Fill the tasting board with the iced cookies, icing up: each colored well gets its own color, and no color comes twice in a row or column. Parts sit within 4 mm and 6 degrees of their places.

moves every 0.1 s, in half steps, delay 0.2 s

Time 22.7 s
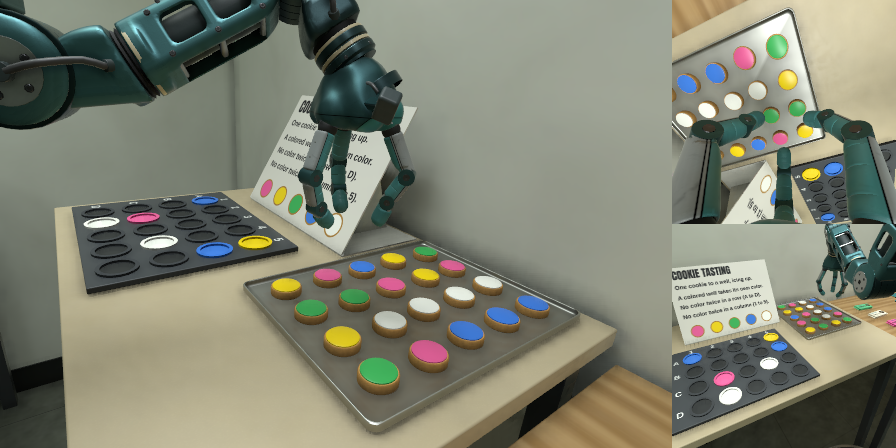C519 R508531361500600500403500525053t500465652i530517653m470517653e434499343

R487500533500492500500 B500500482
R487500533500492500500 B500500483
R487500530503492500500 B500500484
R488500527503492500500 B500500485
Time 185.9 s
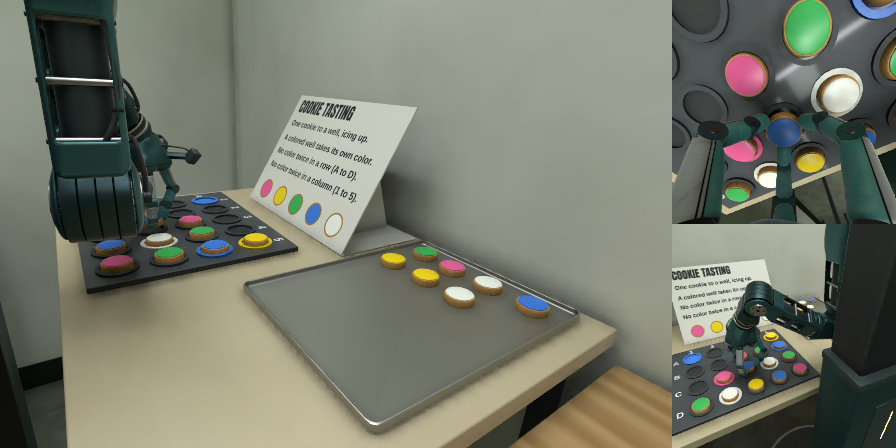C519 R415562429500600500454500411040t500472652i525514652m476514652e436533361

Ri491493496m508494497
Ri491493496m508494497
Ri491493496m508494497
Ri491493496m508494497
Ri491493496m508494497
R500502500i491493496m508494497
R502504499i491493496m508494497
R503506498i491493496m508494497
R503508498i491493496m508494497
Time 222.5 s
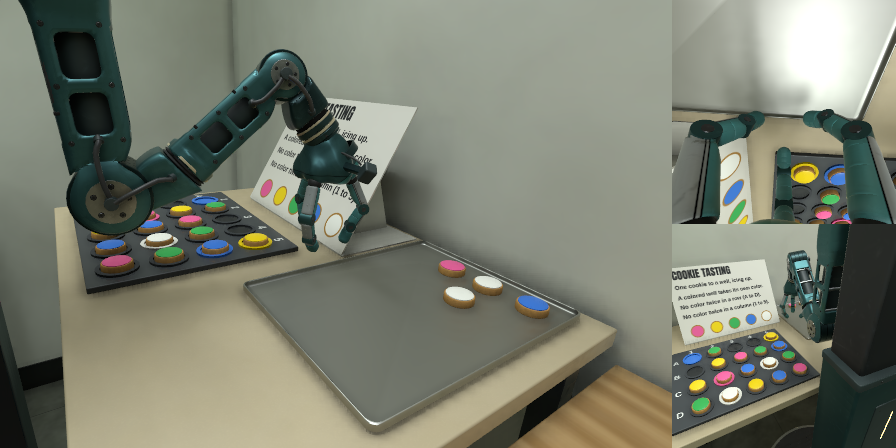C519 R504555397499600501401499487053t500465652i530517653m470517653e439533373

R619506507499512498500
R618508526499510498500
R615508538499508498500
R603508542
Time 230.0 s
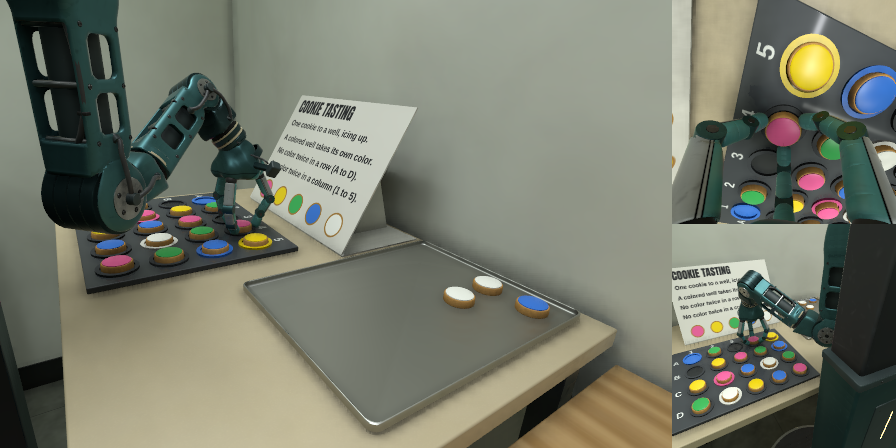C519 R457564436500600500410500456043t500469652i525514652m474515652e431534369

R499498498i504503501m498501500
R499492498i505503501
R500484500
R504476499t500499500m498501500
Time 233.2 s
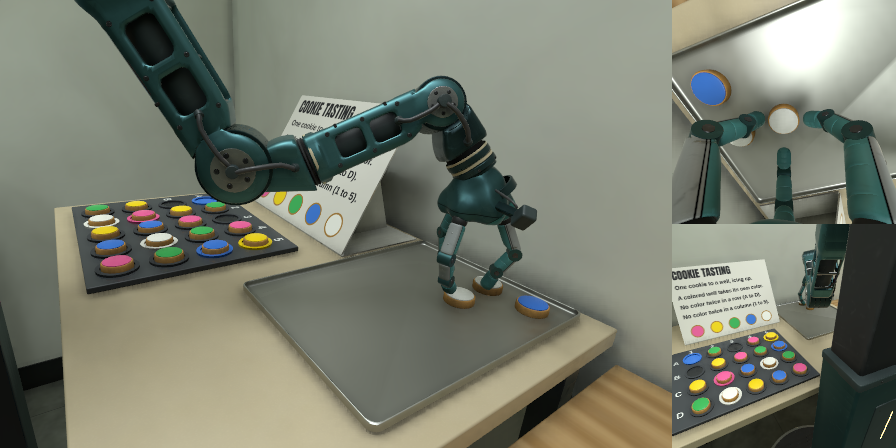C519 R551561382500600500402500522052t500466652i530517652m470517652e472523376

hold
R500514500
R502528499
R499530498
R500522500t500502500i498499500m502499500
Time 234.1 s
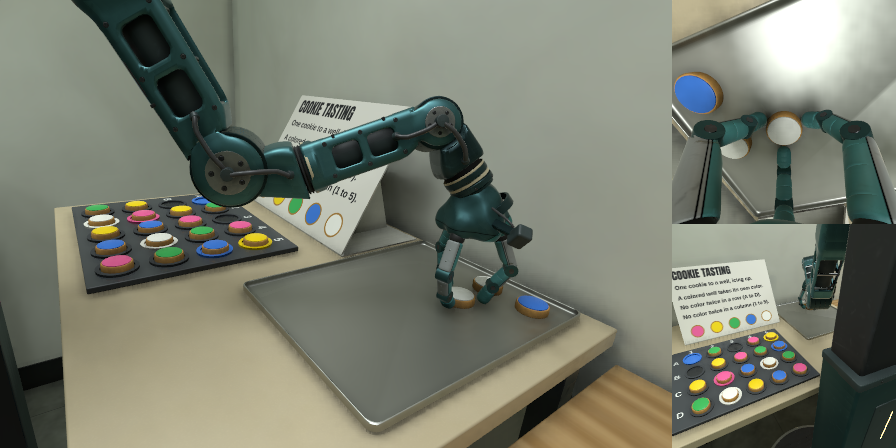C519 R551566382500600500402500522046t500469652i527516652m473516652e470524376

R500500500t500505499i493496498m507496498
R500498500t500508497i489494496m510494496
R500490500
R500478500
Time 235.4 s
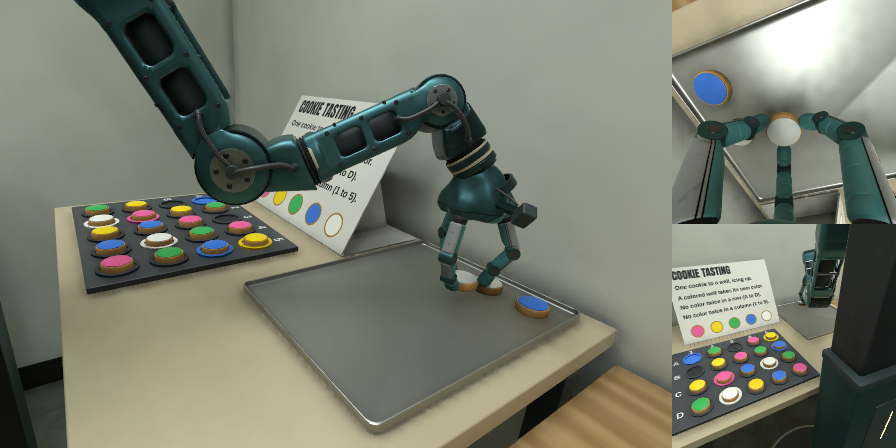C519 R551560382500600500402500521040t500472652i524514652m476514652e472523376

R427486520500484500500
R407488526500480500500
R395488530501476502500
R390490534501474502500
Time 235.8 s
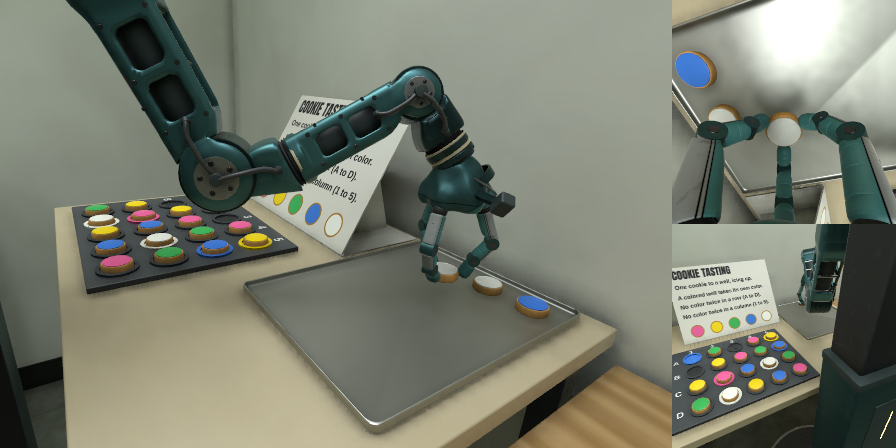C519 R540557385500600500401500513040t500472652i524514652m476514652e461528376

R388492538501474502500
R392494542500476503500
R392494547500476503500
R397494553501474502500
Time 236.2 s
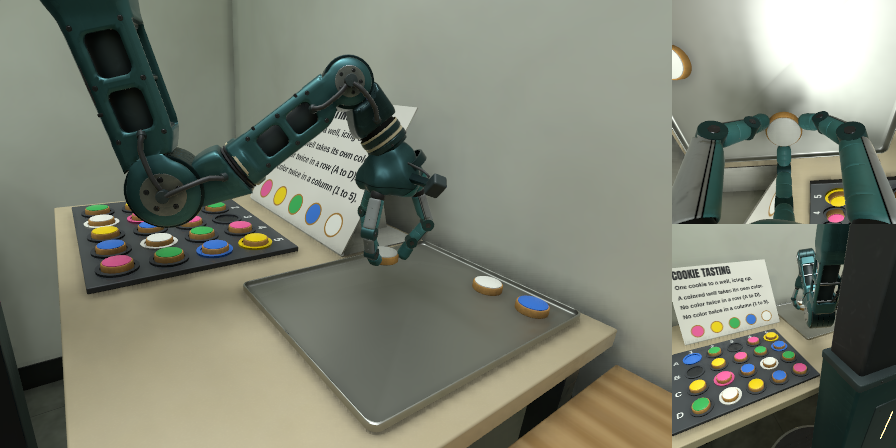C519 R517555392501600500400501495040t500472652i524514652m476514652e444533374

R398496560501474502500
R401498565500474503500
R404498568500476503500
R408498570501476502500
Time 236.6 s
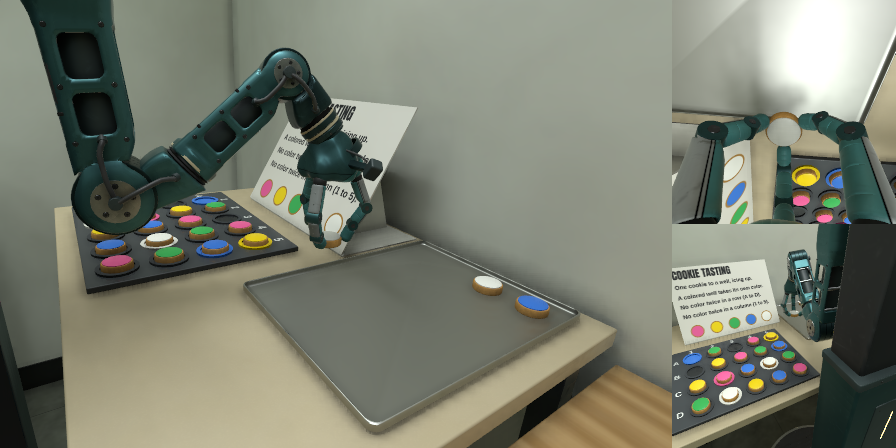C519 R496554403501600500403501477040t500472652i524514652m476514652e431534370

R407498573501474502500
R409500575501474502500
R408500578501474502500
R407502576502476503500
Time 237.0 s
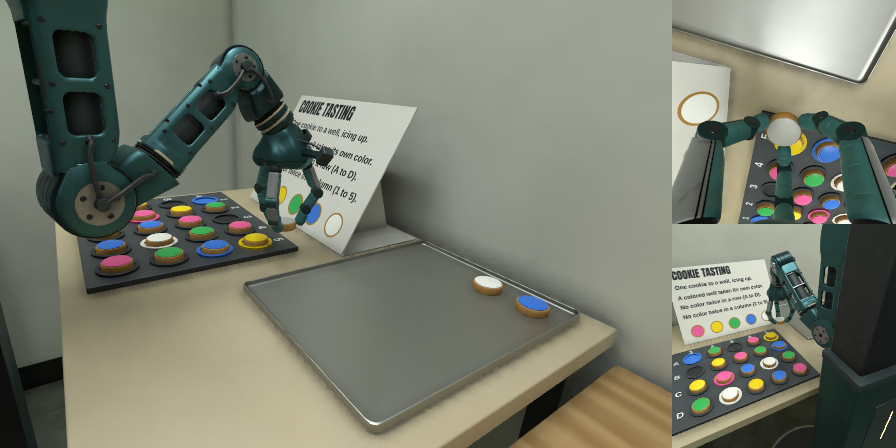C519 R477553417501600499408500460040t500472652i524514652m476514652e429534367

R409502575502476503500
R409502575501476502500
R408502578501474502500
R407504576500474503500
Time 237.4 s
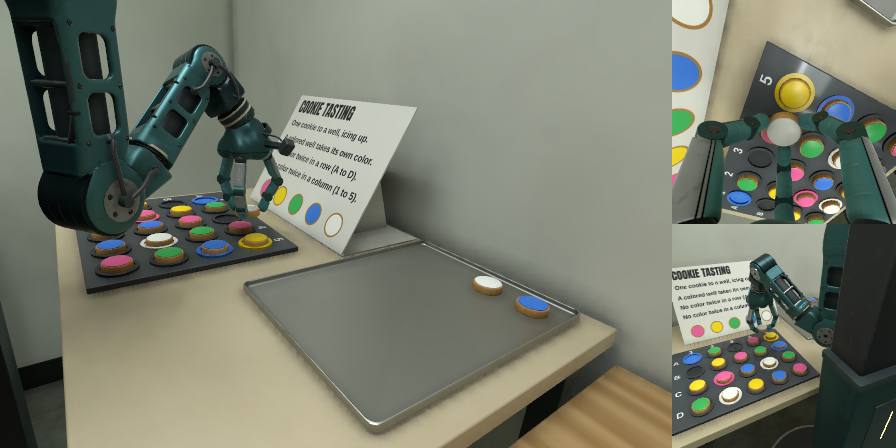C519 R458553431501600500417500445040t500472652i524514652m476514652e431534370

R407504576500474503500
R407506576501474502500
R407508576501476502500
R407510576501476502500
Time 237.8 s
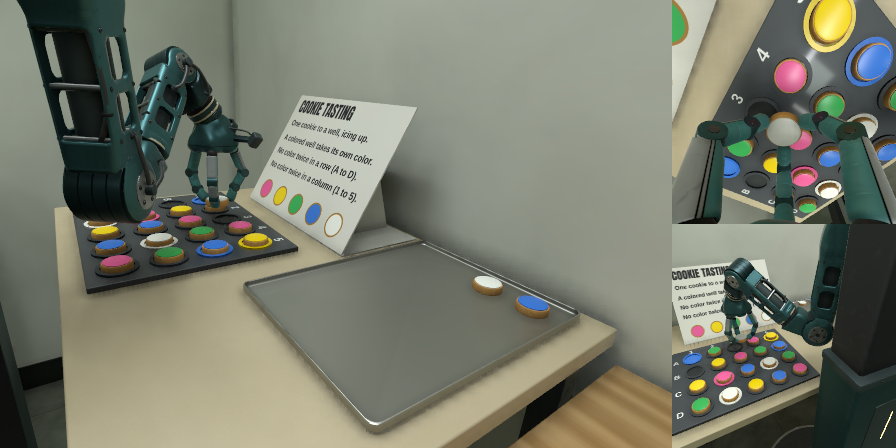C519 R439554446501600499428500431040t500472652i524514652m476514652e430533381

R409512575501476502500
R417516566501476502500i491493496m508494497
R428518557501480502500
R444520545502484503500
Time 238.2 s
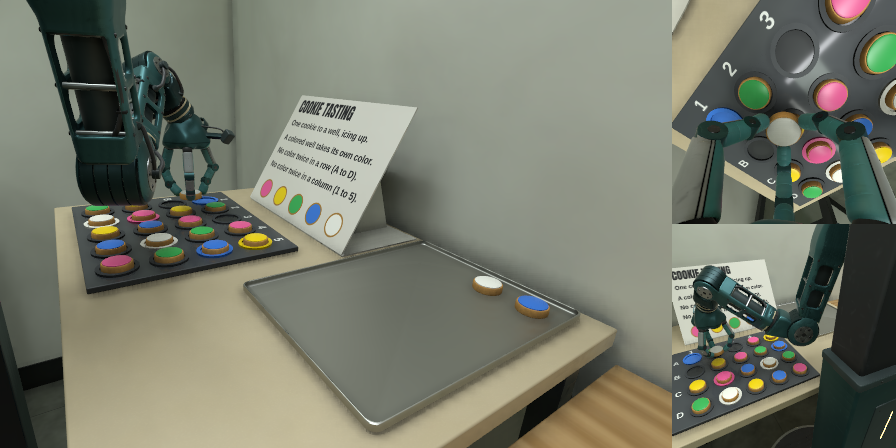C519 R421556461501600499441500419040t500472652i524514652m476514652e424530393

R458522534501488502500
R476520521i491493496m508494497
R488516511501498502500i491493496m508494497
R495510504i491493496m508494497
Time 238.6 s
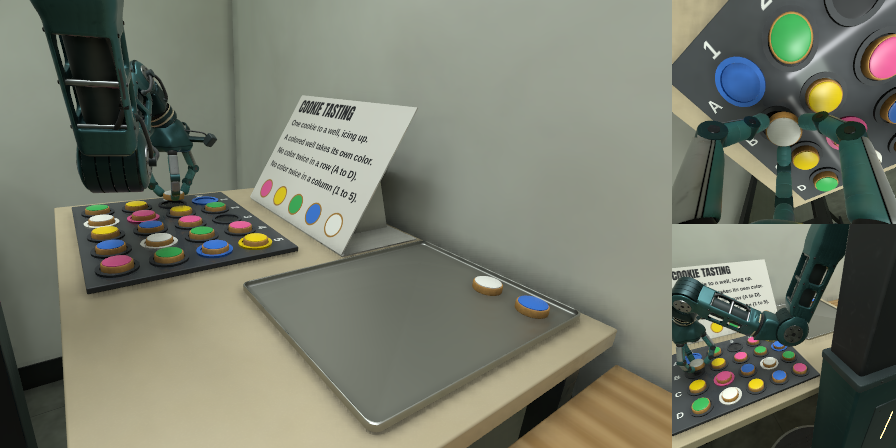C519 R410561470501600499450499413040t500472652i524514652m476514652e421528398

Ri491493496m508494497
Ri491493496m508494497
Ri491493496m508494497
Ri491493496m508494497
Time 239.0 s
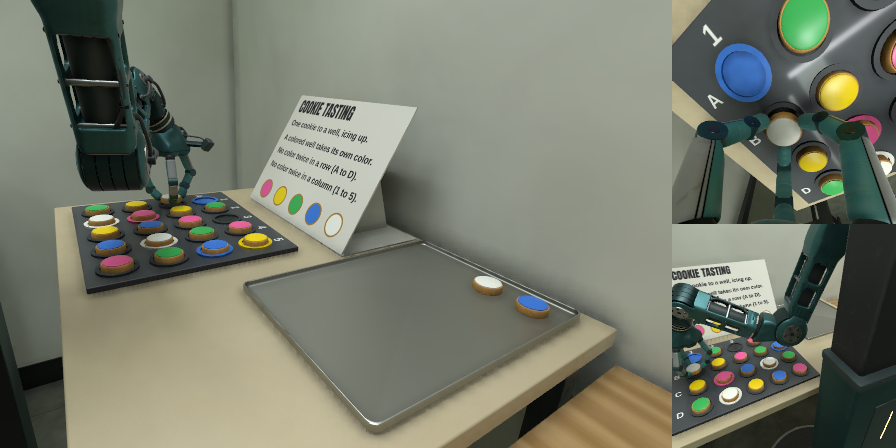C519 R409563470500600500450500413040t500472652i524514652m476514652e421529397

Ri491493496m508494497
Ri491493496m508494497
Ri491493496m508493497
Ri491493496m508493497
R503502500i491493496m508493497
R504504499i491493496m508493497
R504508499i491493496m508493497
R502508499t500505498i493495497m506495497
R500506500t500502499i498498499m502498499
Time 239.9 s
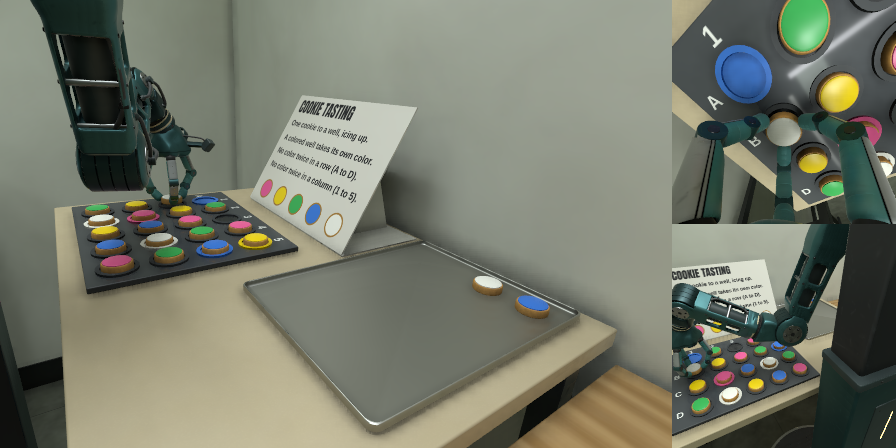C519 R409563470500600500450500413040t500472652i524514652m476514652e421529397

Rt500499500i501500500m499500500
Rt500499500i501501500m499501500
Rt500498500i502501500m498501500
hold
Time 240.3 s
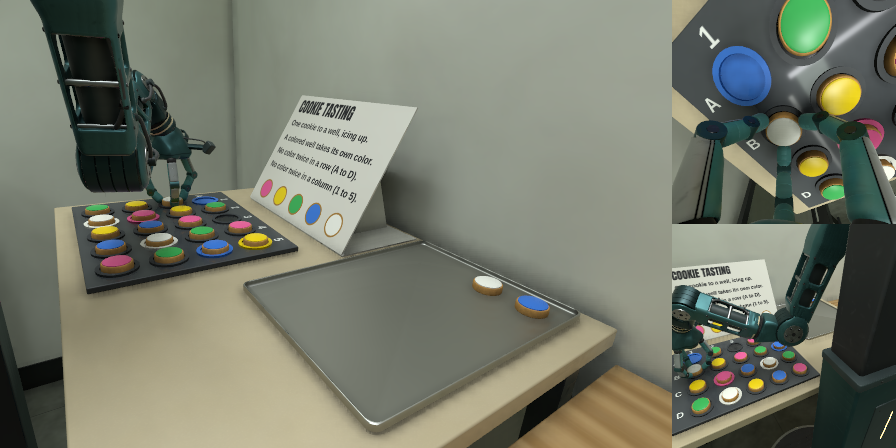C519 R409564470500600500450500413042t500470652i525515652m475515652e421529397

R500500500t500498500i503501500m498501500
R500496500i503502500m497502500
R500492500
R500484500t500499500
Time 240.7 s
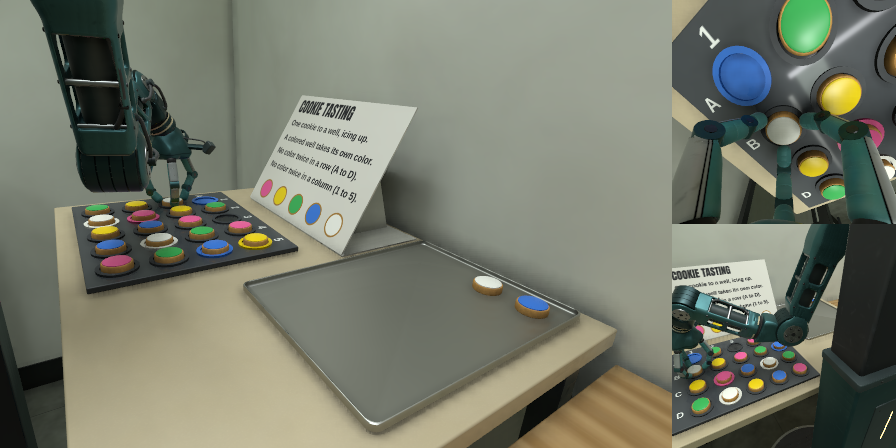C519 R409564470500600500450500413046t500468652i527516652m473516652e421529397

R503476498i501501501
R516472488502502499500t500498501m499501501
R535472473500506500500
R558478454500512500500
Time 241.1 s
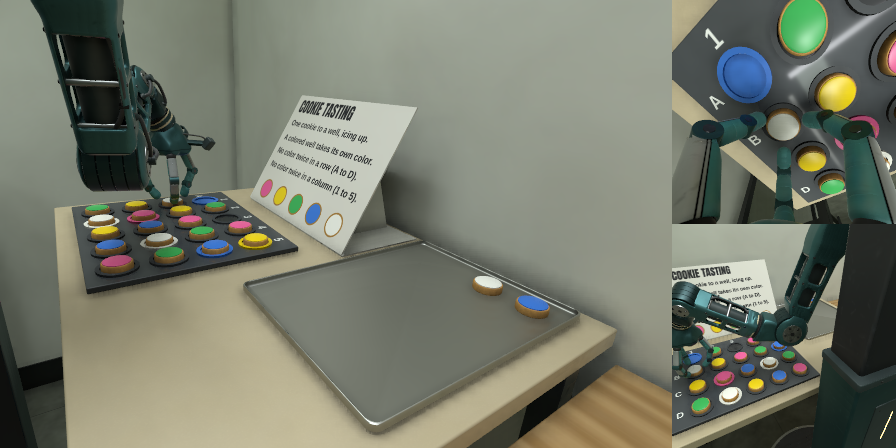C519 R410560470500600500450500413051t500467652i529517652m471517652e421529397

R575482440500516500500
R586486432499518498500
R589488429499520498500
R588494431499522498500
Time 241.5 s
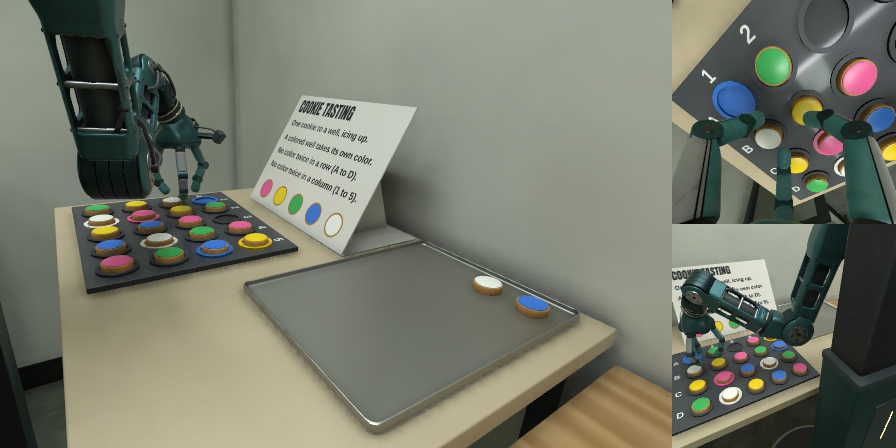C519 R422556460500600501443500418053t500465653i530517653m470518653e427532389

R588496431497524500500
R588496431497526500500
R588496431499526498500
R589498429499528498500
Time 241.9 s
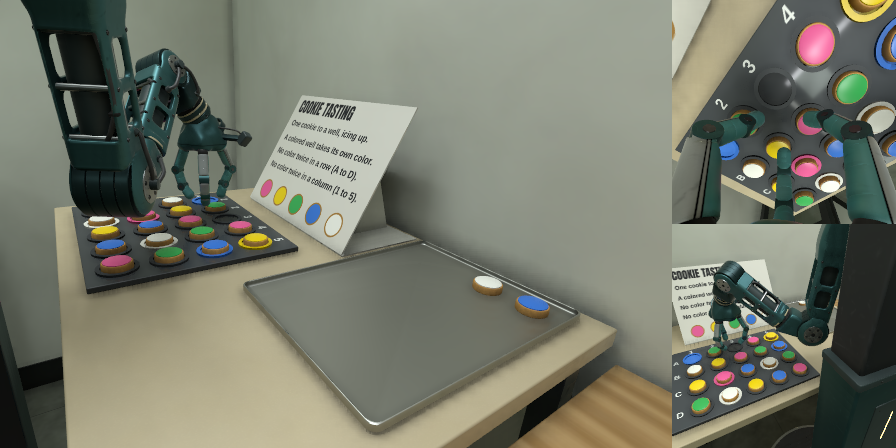C519 R440554446499600500430500428053t500465653i530517653m470518653e431533377

R589500429499528498500
R589500429499530498500
R588500431499532498500
R588500431499532498500
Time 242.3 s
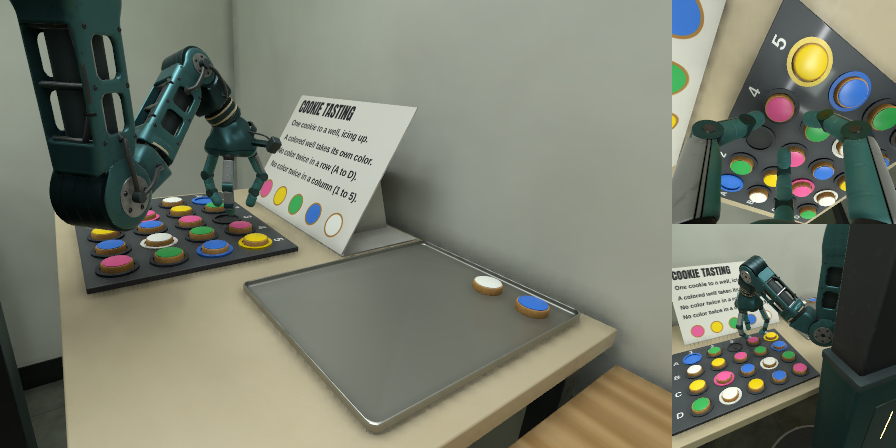C519 R459554432499600500418499443053t500465653i530517653m470517653e430534369

R589500429499532498500
R589500429500532497500
R591502431500530497500
R591502431499530498500
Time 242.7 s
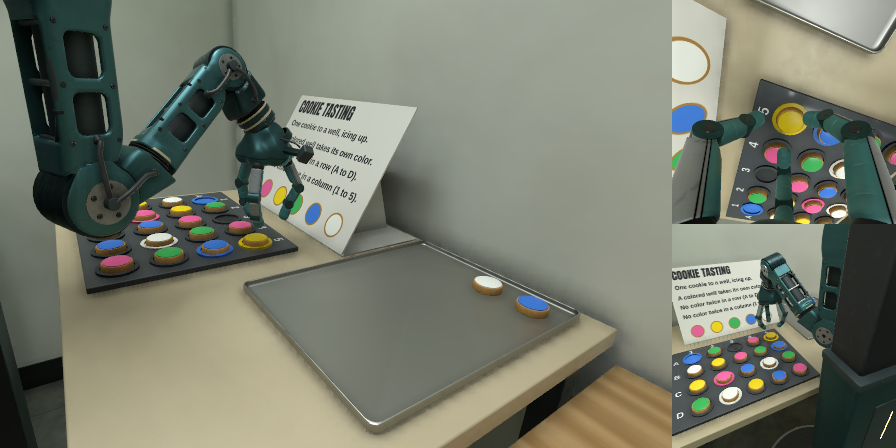C519 R477554417499600500407499463053t500465653i530517653m470517653e428534367

R593502434498528497500
R596504437498526497500
R599504442499526498500
R604504448499524498500
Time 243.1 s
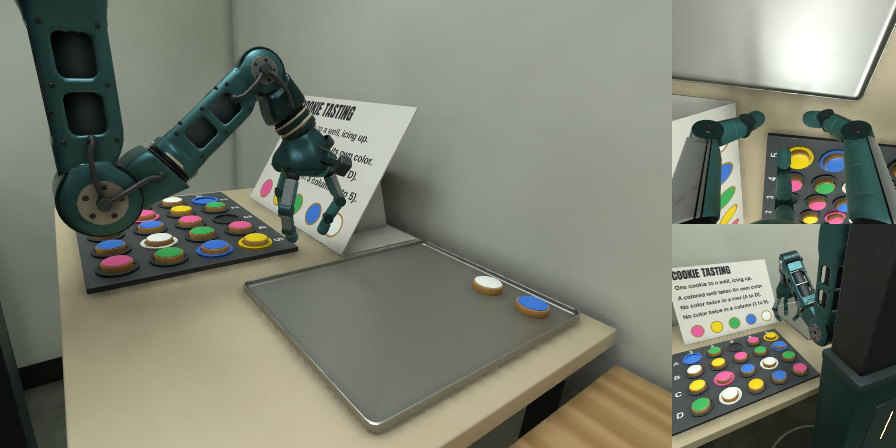C519 R493554405499600501402499481053t500465653i530517653m470517653e431534370

R607504456499520498500
R610504466499516498500
R614504478499514498500
R614506488499514498500
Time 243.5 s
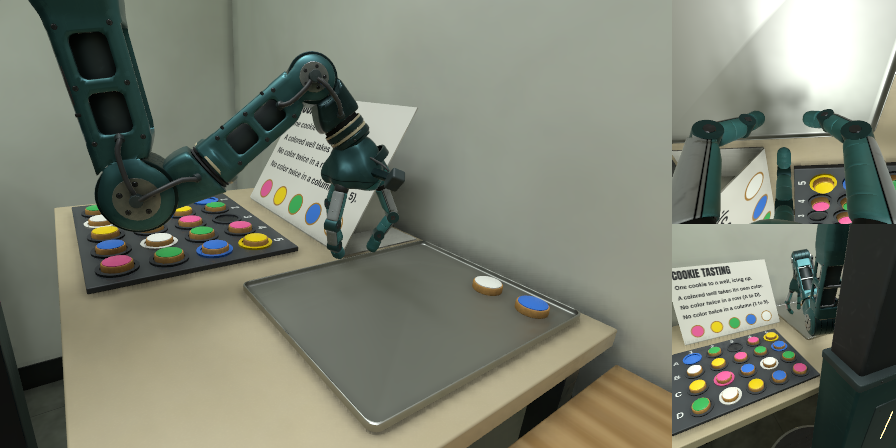C519 R516555393499600501400499499053t500465653i530517653m470517653e448532375

R616506497499512498500
R617506501499510498500
R615508506499508498500
R606508507500508497500
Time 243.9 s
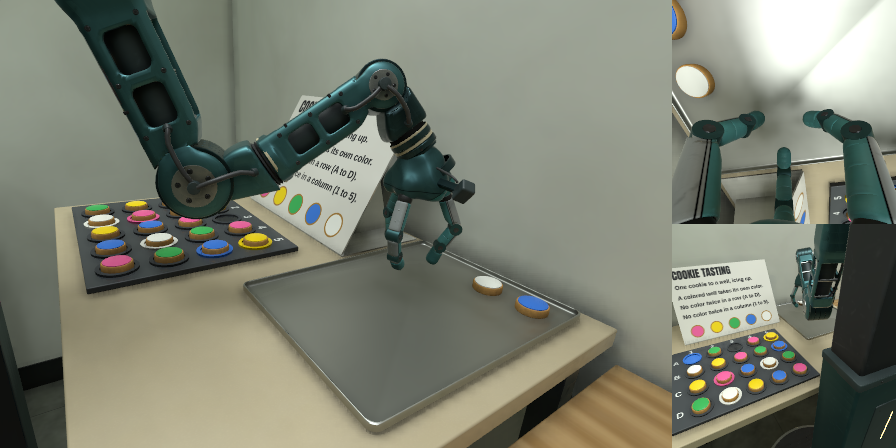C519 R538556391499600500400499508053t500465653i530517653m470517653e466526378

R592508508500506497500
R574508509499506496500
R557510509
R539510508500502497500
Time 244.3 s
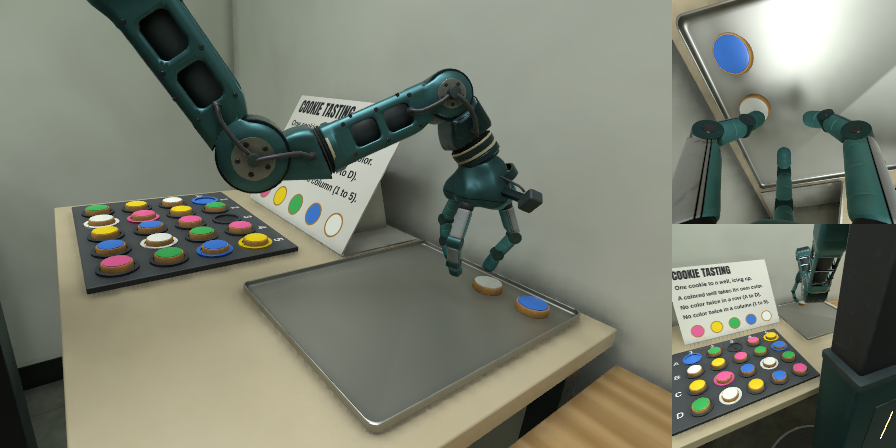C519 R557558391499600500401499513053t500465653i530517653m470517653e478519380

R524508505
hold
hold
hold
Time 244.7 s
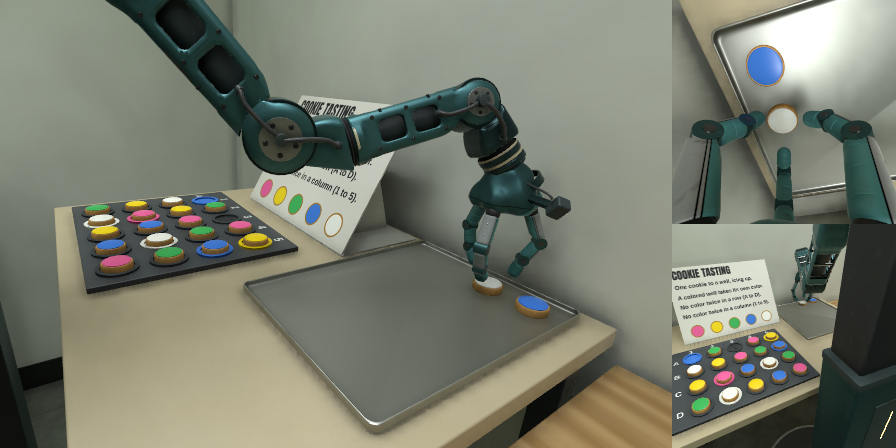C519 R566560393500600500401500515053t500465653i530517653m470517653e485513382

hold
hold
R498516501
R497530500
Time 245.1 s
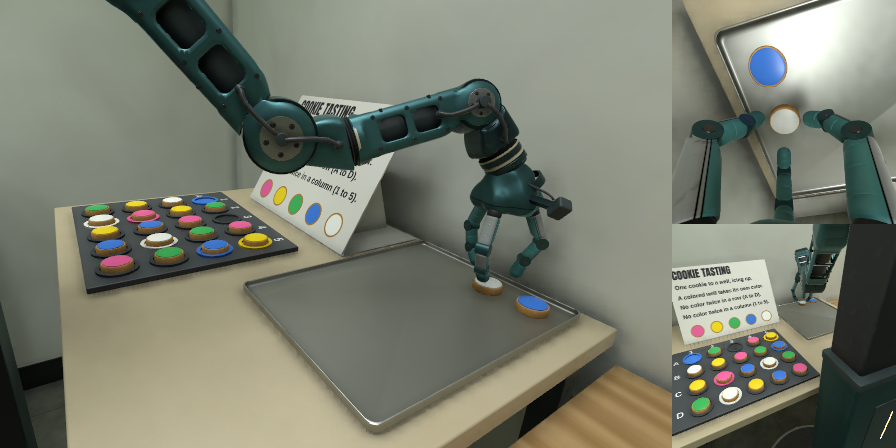C519 R566560393500600500401500515053t500465653i530517653m470517653e485514382

R497534500
R500522500t500503500i497498500m503498500
R500512500t500506500i495497500m505497500
R500506500m505497500
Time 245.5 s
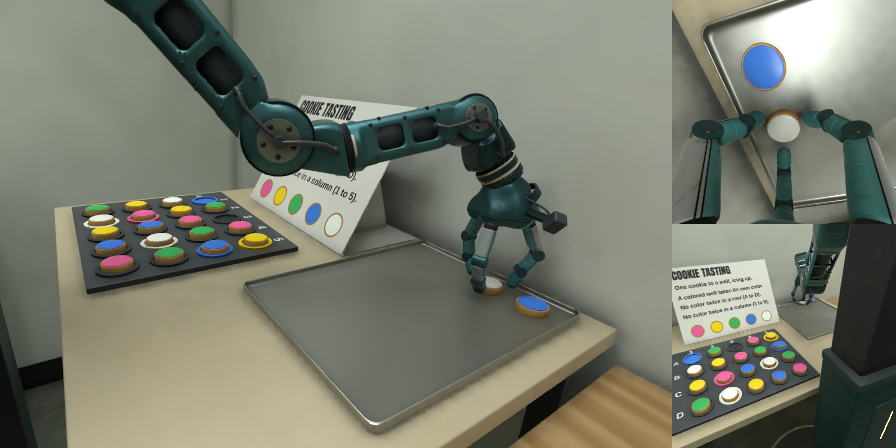C519 R565566393500600500401500515051t500466653i529517653m470517653e484514381

Rt500502499i497498499m503498499
Rt500505498i493496497m507496497
Rt500509497i489494496m511494496
R500498500i489494496m511494496
